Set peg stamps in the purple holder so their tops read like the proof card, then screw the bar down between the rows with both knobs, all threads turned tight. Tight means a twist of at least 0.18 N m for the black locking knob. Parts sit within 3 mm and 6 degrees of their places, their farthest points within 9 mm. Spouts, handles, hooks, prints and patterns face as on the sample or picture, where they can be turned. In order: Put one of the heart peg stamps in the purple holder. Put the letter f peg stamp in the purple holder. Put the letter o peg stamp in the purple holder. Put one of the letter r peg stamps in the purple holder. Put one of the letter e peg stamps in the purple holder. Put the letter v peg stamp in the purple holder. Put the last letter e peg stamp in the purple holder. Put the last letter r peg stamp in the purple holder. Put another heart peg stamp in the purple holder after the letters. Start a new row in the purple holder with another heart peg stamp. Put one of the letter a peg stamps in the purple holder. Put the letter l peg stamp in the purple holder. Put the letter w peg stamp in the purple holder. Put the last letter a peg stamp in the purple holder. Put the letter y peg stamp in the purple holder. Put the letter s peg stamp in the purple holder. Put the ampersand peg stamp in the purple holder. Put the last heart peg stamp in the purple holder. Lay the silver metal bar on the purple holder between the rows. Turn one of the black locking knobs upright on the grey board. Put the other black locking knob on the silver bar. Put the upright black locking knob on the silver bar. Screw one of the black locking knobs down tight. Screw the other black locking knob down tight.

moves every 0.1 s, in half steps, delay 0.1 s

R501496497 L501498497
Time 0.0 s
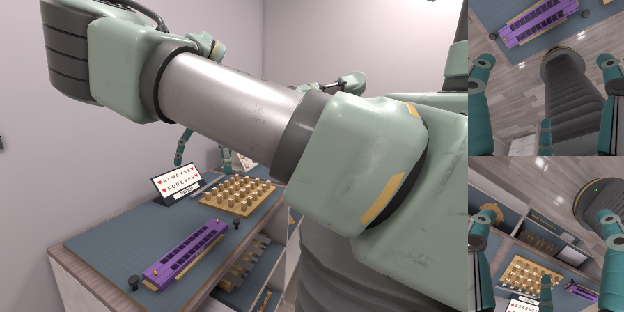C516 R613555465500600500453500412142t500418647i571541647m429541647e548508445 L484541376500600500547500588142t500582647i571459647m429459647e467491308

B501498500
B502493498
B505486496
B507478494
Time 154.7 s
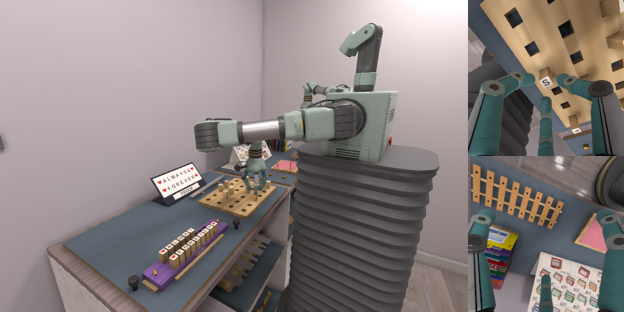C516 R627555635500600500436500423142t500418647i571541647m429541647e659507573 L520603466500600500413500550036t500526647i523487646m477487647e481532409

L501530497t500495500
L501526497t500495500i496502500m505503499
L501516497t500495500i496502500m505503499
Lt500495500i496502500m505503500
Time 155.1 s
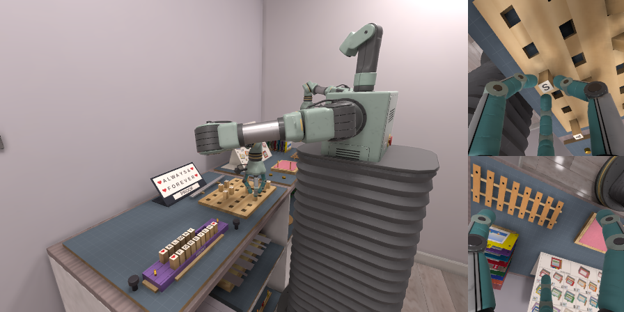C516 R627555635500600500436500423142t500418647i571541647m429541647e659507573 L520607466500600500413500550026t500520647i519489646m482490647e481535409

L501502497t500495500i496502500m504502500
L501496497t500495500i500499500m500499500
L501474497t500498499i496502498m504502498
L500444496t500496497i492505496m509505495
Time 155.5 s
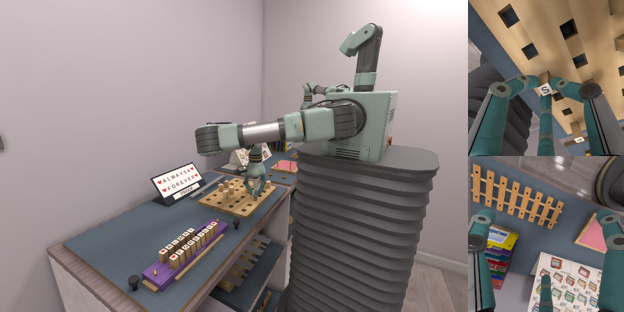C516 R627555635500600500436500423142t500418647i571541647m429541647e659507573 L520608466500600500413500550018t500515647i517490647m485491647e481536409

L491406489501504502500i490506495m510506495
L481384476500514500500t500496498i491504496m509504496
L453396444500540500500m508503496
L423424408498566501500
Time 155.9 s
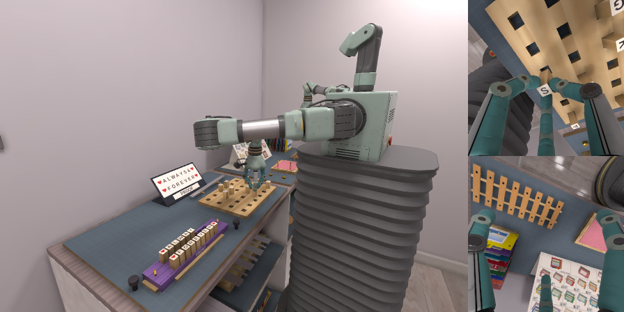C516 R627555635500600500436500423142t500418647i571541647m429541647e659507573 L519598466500600500414500552015t500514646i516492646m486493646e480529408

L399456378498586501500
L386478363496596500500m508502496
L381490359496602500500
L381496359496604500500
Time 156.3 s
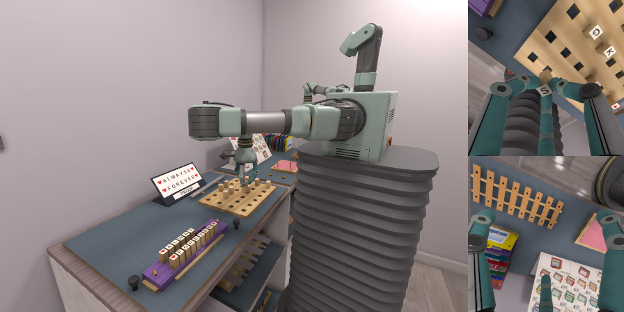C516 R627554635500600500436500423142t500418647i571541647m429541647e659507573 L506588451499600500439500579015t500514646i516492646m486493646e481519386

L381498359496606500500
L381498359496606500500
L380498357496606500500
L381502359496604500500
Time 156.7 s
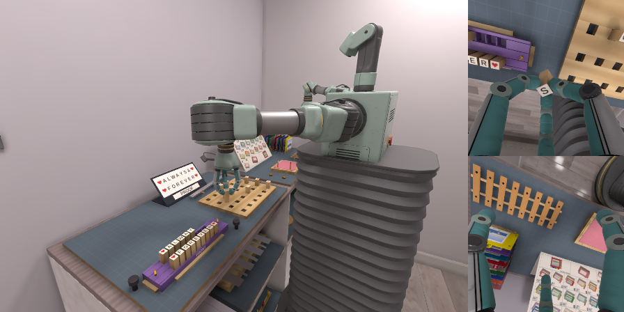C516 R627554635500600500436500423142t500418647i571541647m429541647e659507573 L488588430499600498487502599015t500514646i516492646m486493646e489517362

L387524365496598500500
L400548380495588499500
L428570412496564500500i491502496m509502496
L460578447497540499500
